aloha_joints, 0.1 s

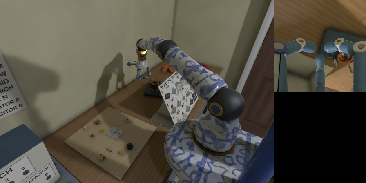R joints 23 67 -21 40 20 75 49, 616 -322 168, 0 -1 -100, 7 -100 1, 17, tips 0 -17 132, 15 8 132, -15 8 133. Torso joints 590. Base. Camera 64 511 681, 49 -69 -53, -82 -58 0
[0.398, 1.171, -0.371, 0.705, 0.344, 1.306, 0.863, 0.12, 0.000, -0.017, 0.132, 0.015, 0.008, 0.132, -0.015, 0.008, 0.133, 0.590, 0.000, 0.000, 0.000]

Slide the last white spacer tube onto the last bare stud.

[0.399, 1.172, -0.371, 0.704, 0.345, 1.307, 0.863, 0.13, 0.000, -0.017, 0.132, 0.015, 0.008, 0.133, -0.014, 0.008, 0.132, 0.590, 0.000, 0.035, 0.000]
